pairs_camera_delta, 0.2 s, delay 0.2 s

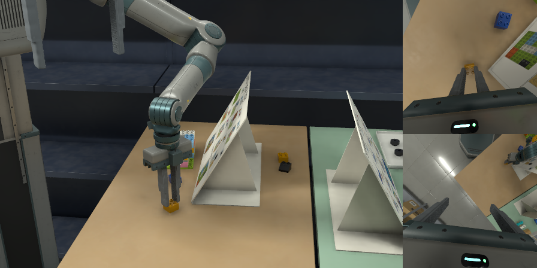R -202 -135 884, 2 91 41, 83 -24 51, 128. L -85 180 1457, 3 91 41, 77 -27 57, 25. Base. Camera 1604, -2 -91 -40

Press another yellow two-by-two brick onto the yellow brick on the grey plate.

R: position x=+0 y=-1 z=+1 rotation rx=-0.1 ry=+0.0 rz=-0.1 | L: position x=+9 y=-67 z=+76 rotation rx=+0.1 ry=+13.7 rz=+6.1 grip=-25 | base forward=+0 left=+0 turn_left=+0.0
